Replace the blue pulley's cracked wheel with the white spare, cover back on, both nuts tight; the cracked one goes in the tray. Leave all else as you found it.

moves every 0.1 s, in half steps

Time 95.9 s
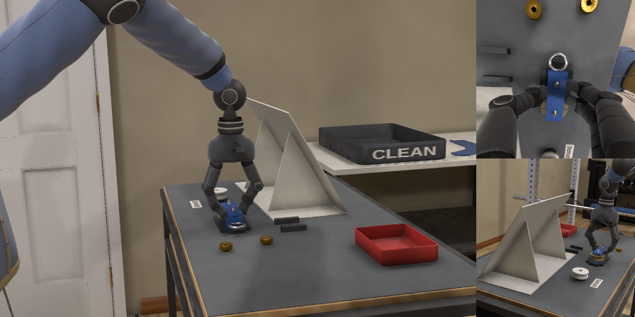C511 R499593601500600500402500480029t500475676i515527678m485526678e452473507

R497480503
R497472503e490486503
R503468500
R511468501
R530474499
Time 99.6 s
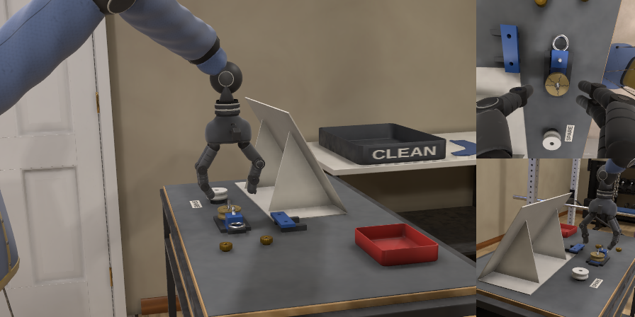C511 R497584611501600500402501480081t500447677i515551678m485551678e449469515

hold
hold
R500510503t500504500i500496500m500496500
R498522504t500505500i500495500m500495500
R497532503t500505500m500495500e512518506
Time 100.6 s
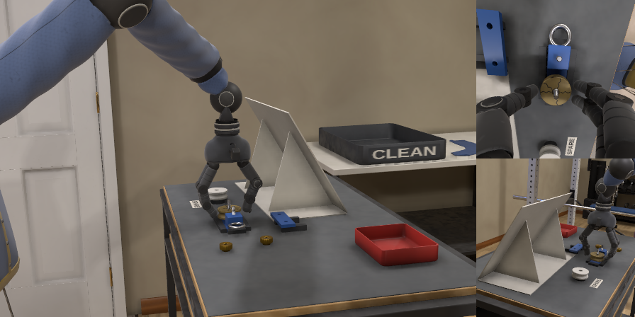C511 R497596612500600500402500480062t500457677i515542678m485542678e454475516

R498502501t500505500i500495500m500495500
Rt500505500i500495500m500495500
Rt500505500i500495500m500495500
Rt500501500i500495500m500495500
Rt500501500i500499500m500499500
Rt500504499i500497499m500498499
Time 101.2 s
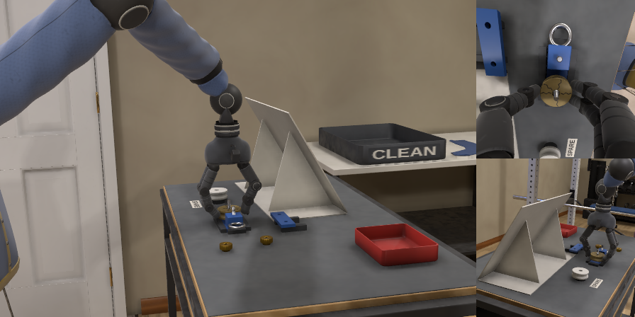C511 R497597612500600500402500480052t500461677i515536679m485536678e454475515

Rt500508498i500496499m500496499
Rt500510498i500494499m500495499
Ri500494499
R498494501m500494499
R497488503i500493499
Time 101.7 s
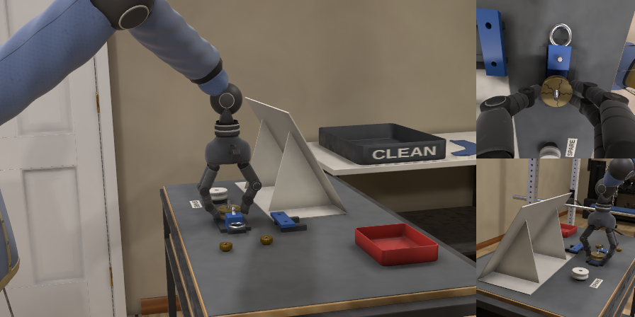C511 R497596612500600500402500480050t500463676i515536678m485536678e454475515

R497480503
R498472501
R498464501
R498458501
R500454500500502500500
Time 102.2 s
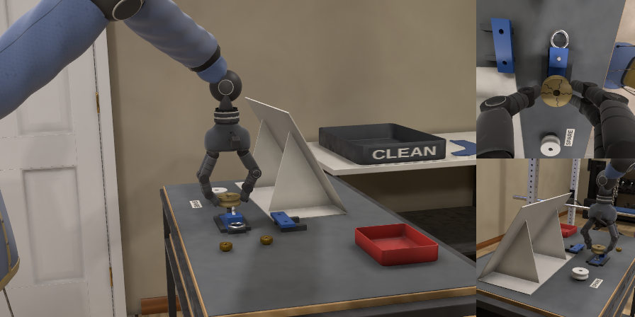C511 R497588612500600500402500480050t500463677i515536678m485536678e451472515

R505454496499506498500
R519460485500514497500e488484494
R537470473501522494500
R559482458502534490500
R573494447503544488500
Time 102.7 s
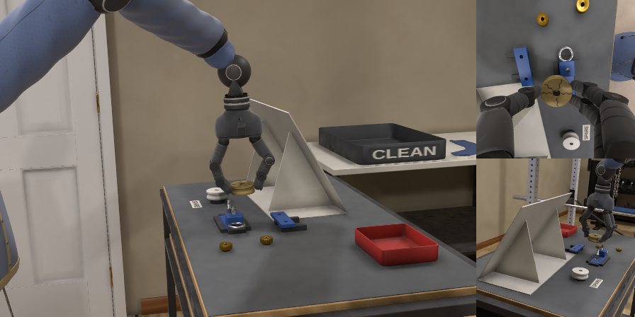C511 R507580604506600501400506502050t500463677i515536678m485536678e449469510

R578498440504548486500
R581500438506552488500e510524458
R581500438507552487500e512526460
R584500438509552485500e513528459
R584500438509550485500
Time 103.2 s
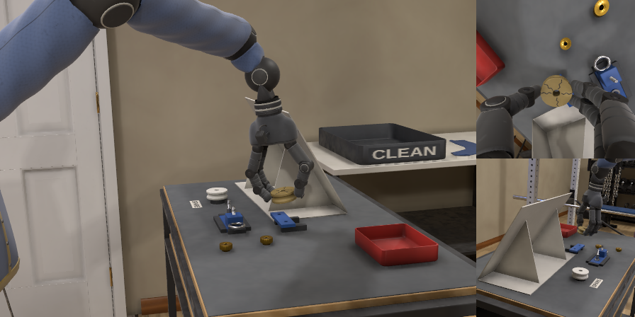C511 R531580586518598503414514548050t500463677i515536678m485536678e451475498

R584500438512550486500
R582502439512550486500
R581500438512550486500
R582500439514550486500e511534463
R582500439517548486500e511534463
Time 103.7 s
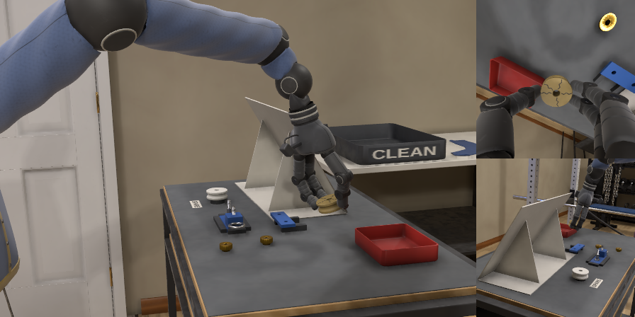C511 R554581569530595504447513584050t500463677i515536678m485536678e454483488

R581500441517546486500
R579502442517544489500
R572506450512536496500
R563510457508528504500
R551512467505518509500
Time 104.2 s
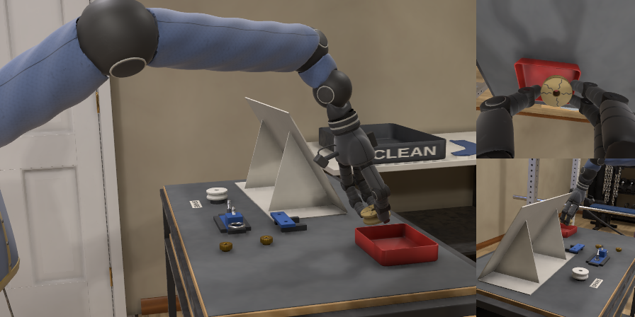C511 R574584554533594504479503598050t500463677i515536678m485536678e459493484

R535514477502508512500
R521508488498502510500
R511504494498500507500
R503500497498500504500
Re504502515
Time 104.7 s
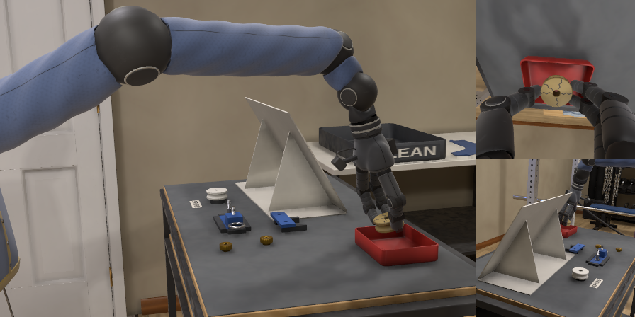C511 R578587550525597503480502598050t500463677i515536678m485536678e463496491

hold
hold
hold
hold
R500502503500500503500
R501510502499500508500
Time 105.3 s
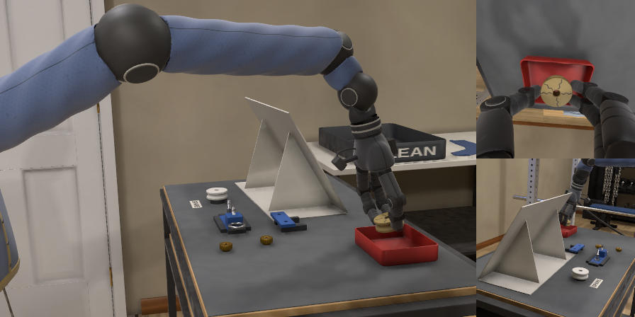C511 R579587551525597503480502598050t500463677i515536678m485536678e463496492

R504522502497500515500
R504530502496500521500
R503534503496502521500
R500532503497502518500
R497524503499500511500
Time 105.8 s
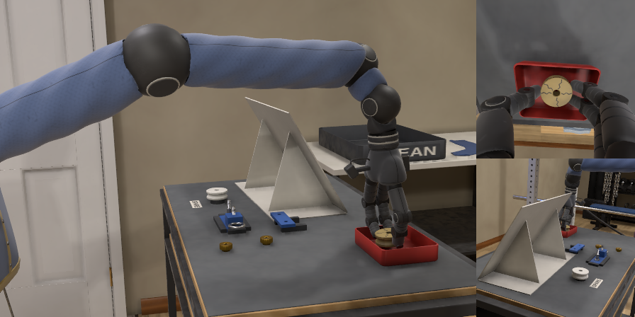C511 R580596550508600501481500598050t500463677i515536678m485536678e469504509

R497516503499500506500
R497508500
R497504503
hold
hold
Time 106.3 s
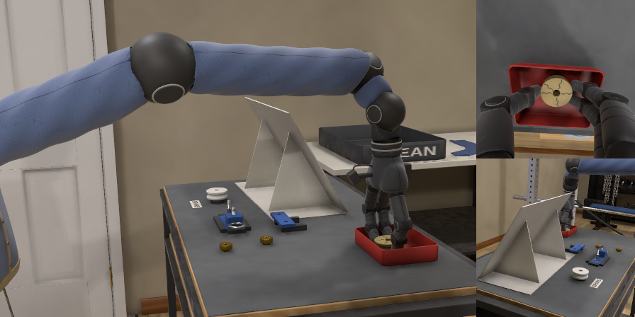C511 R579599551505600501481500598050t500463677i515536678m485536678e470506512

hold
Rt500504499i500497499m500497499
R498494501t500499500i500499500m500499500
R498486501499498498500t500498500i500502500m500502500
R496476501499498496500t500497500i500503500m500503500
R494464502500494490500t500497500i500504500m500504500
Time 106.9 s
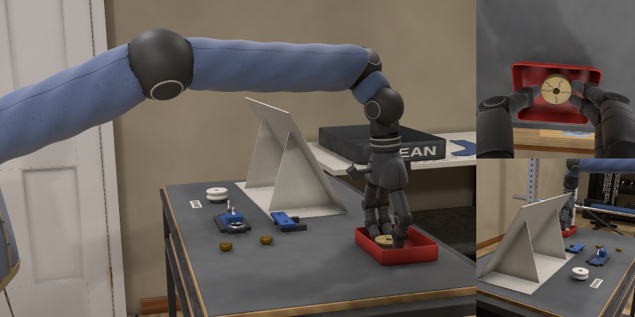C511 R580596551507600501479501598055t500460677i515538678m485538678e470504511

R494454499502488483500t500493500i500508500m500508500
R490446503502482473500t500485500i500515500m500515500
R483446508501478466500e459454397
R468450523501474466500
R454458539502472468500
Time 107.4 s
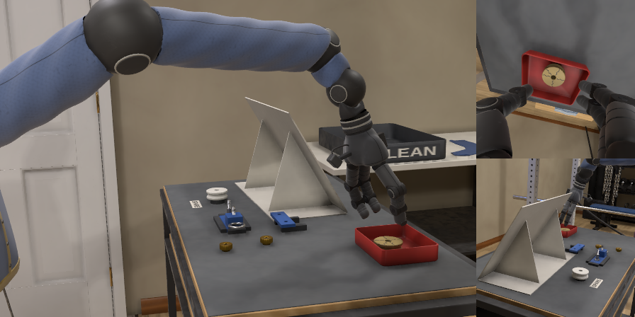C511 R575583554533594504462509592084t500446677i515553678m485552678e460492488

R437468553500472472500
R425478563500472474500
R420482569500472477500e471482451
R420484569498472478500e474482464
R417484572498472478500e479484473
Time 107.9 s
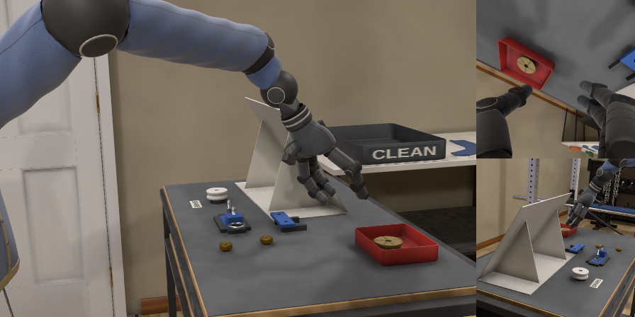C511 R556577572552584514443522579085t500445677i515553678m485553678e450485474

R417486569498474478500e481486479
R419484568497476477500
R419486572494476477500
R422488575494474479500
R423492577492474483500e498482522
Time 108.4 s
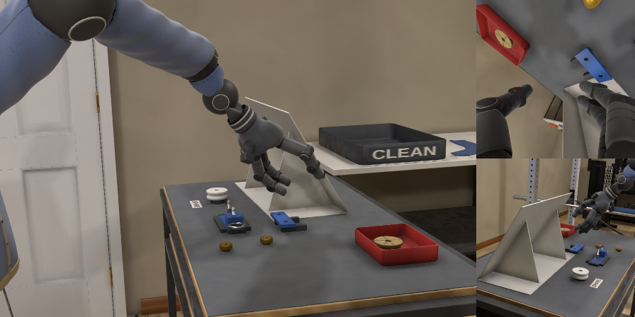C511 R535574591564573523433539563085t500445677i515553678m485553678e446479473

R428496576491476489500e501480533
R431498581492476493500e504484540
R434502584492476496500e508488545
R437504584490476500500e508488552
R439506584483476508500e508484568
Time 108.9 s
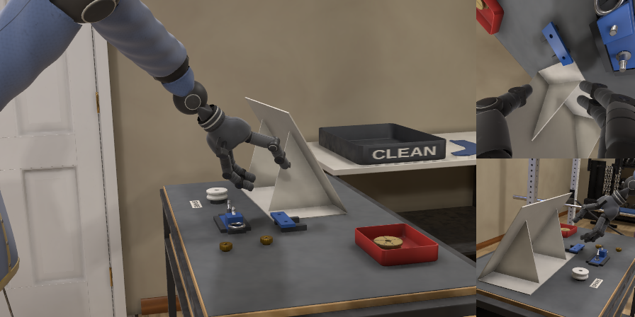C511 R517575613561573530423547543085t500445677i515553678m485553678e446473486

R442504587477476513500e508480583
R445504588473476521500e506480597
R449506587468476528500e505482612
R450508588467474532500e504488623
R449508587468474533500e503496631
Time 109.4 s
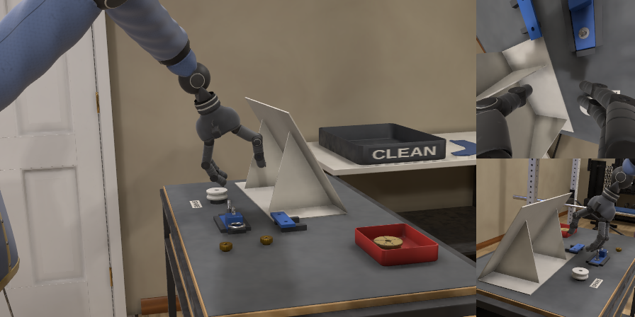C511 R502578637536591520407535511085t500445677i515553678m485553678e447467515

R449508587469474535500e501504635
R451510586472474535500e497510641
R456516579475476533500e495518635
R463520568481478528500e492524622
R472522551486484521500
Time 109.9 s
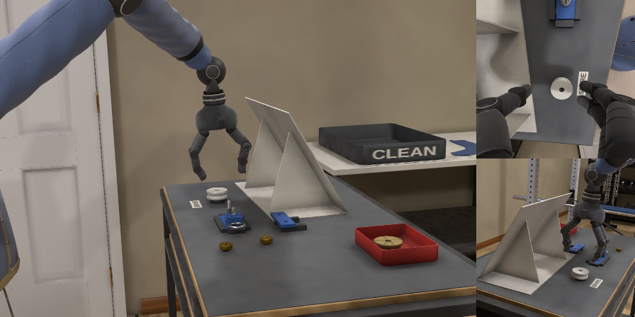C511 R490582657505600502401505484085t500445677i515553678m485553678e446469551

R481522533491490515500
R490520513
R495514504
R497506500
hold
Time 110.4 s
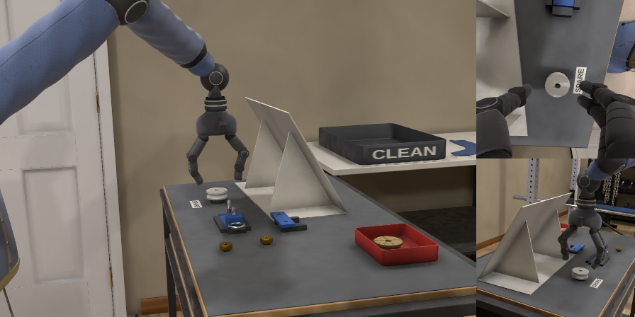C511 R488587660500600500402500481085t500445677i515553678m485553678e446473559

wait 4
R499498498
hold
hold
hold
R496508501t500505500i500495500m500495500
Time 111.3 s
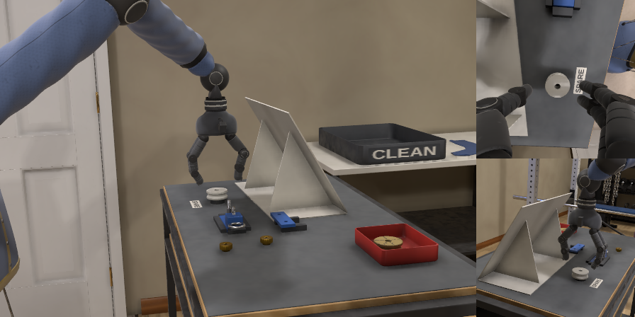C511 R489587660500600500402500481085t500445677i515553678m485553678e446473559

R494518502
R493526503t500505500m500495500
R491530502t500505500i500495500m500495500
R494528499t500505500i500495500m500495500
R497524500t500505500i500495500m500495500
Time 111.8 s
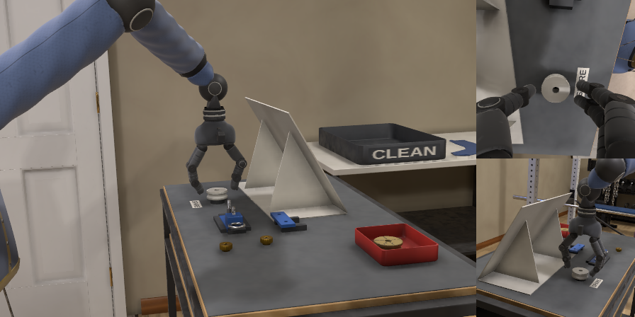C511 R487594660500600500402500481072t500452677i515547678m485546678e449476559

R498518501t500505500i500495500m500495500
R498510501t500505500i500495500m500495500
Rt500505500i500495500m500495500
Rt500505500i500495500m500495500
Rt500505500i500495500m500495500
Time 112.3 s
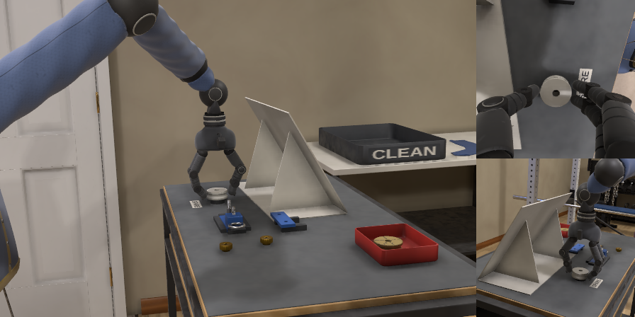C511 R487597660500600500402500481058t500459677i515540678m485539678e450478559

Rt500505500i500494500m500495500
Rt500501500i500494500m500495500
Rt500499500i500494500m500499500
Rt500503499i500498499m500498499
Rt500508498i500497499m500497499
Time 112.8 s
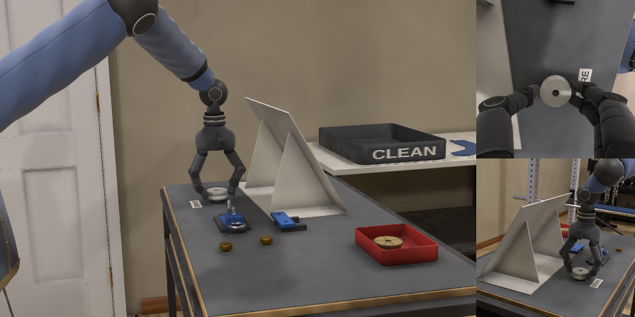C511 R487597660500600500402500481052t500461677i515535679m485536678e450478559

Rt500511498i500496499m500495499
Ri500495499
R497496500i500494499m500494499
R497490500m500493499
R497480500
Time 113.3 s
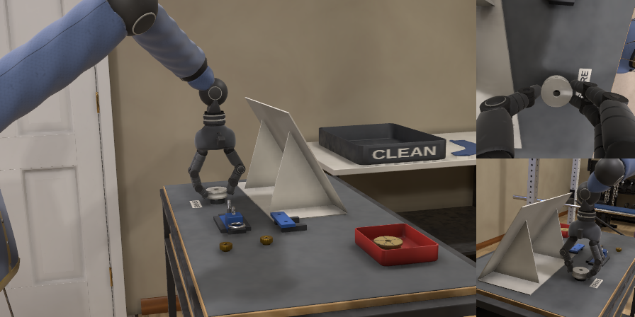C511 R487596660500600500402500481050t500463676i515536678m485536678e450478559

R498464501
R499452498
R500448487
R505450471e485470478
R510462448e492472458
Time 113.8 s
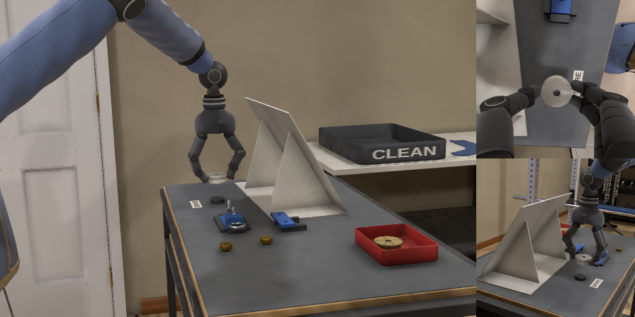C511 R488584656501600500402501481050t500463676i515536678m485536678e446471556

R514474428
R517486407
R519494395
R519498393
R519498395e502492416
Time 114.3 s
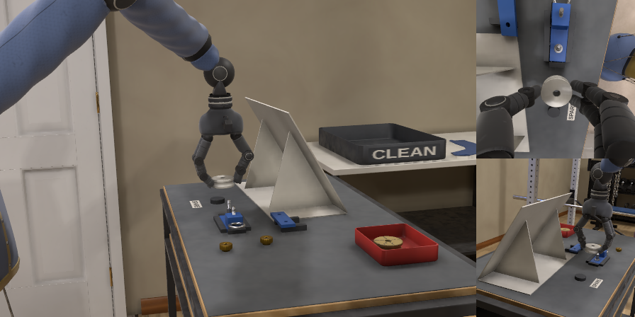C511 R493582629501600501402501481050t500463676i515536678m485536678e447467533

R517500407498500501500e498492430
R514504422e499498442
R510508446
R505508465
R502506483
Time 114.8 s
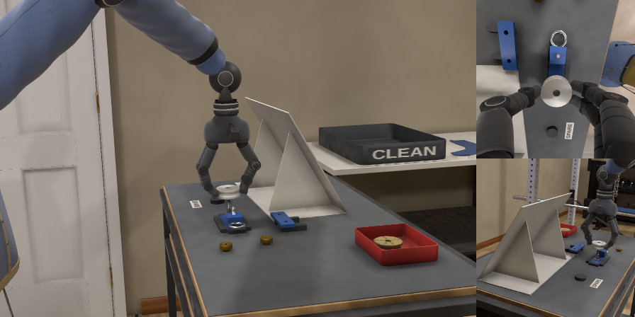C511 R497584612500600500402500481050t500463676i515536678m485536678e447466517

R501504494
R499502498
hold
hold
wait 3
R498498504
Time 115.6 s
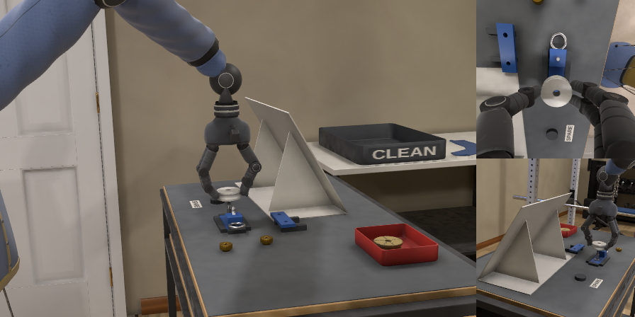C511 R497585612500600500402500481050t500463676i515536678m485536678e447466517

hold
R498496504
R497496503
hold
hold
R500498503
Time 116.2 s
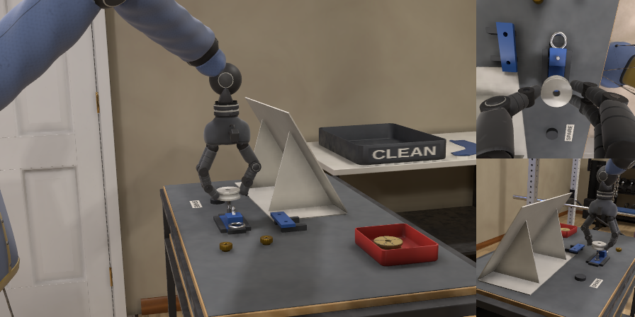C511 R497585612500600500402500481050t500463676i515536678m485536678e447466517

R500500503
R498504501
R498508501
R497510503
R497510503
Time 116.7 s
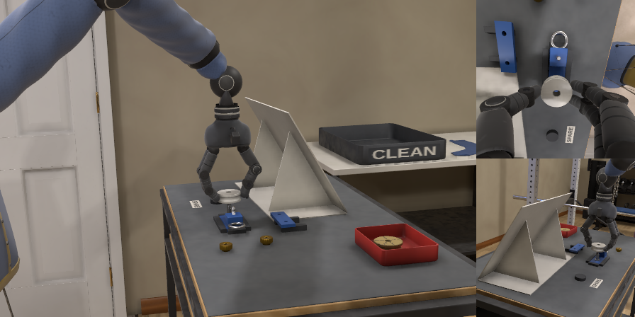C511 R497587612500600500402500481050t500463676i515536678m485536678e448467517

R497508503
R498508501
R498508501
R498508501
R498508501
